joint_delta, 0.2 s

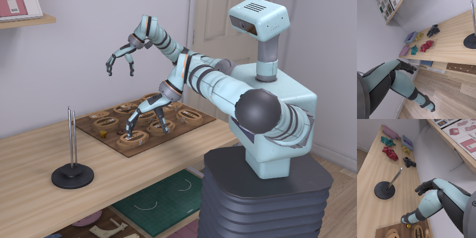R joints 35 80 9 120 117 -121 87, 434 -372 1151, 1 5 -100, 99 -15 1, 66, tips 13 0 105, 18 79 106, 3 78 105. L joints 116 69 -79 127 112 -99 116, 431 118 1155, 0 0 -100, -100 0 0, 81, tips 13 10 103, 18 -89 104, 3 -90 105. Torso joints 259. Base. Camera 645 1101 1668, -26 -87 -42, -96 26 6

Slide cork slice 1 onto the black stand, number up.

R347455631517455489485495t500501500i500498500m500499500 L498499499499498501500500 T501
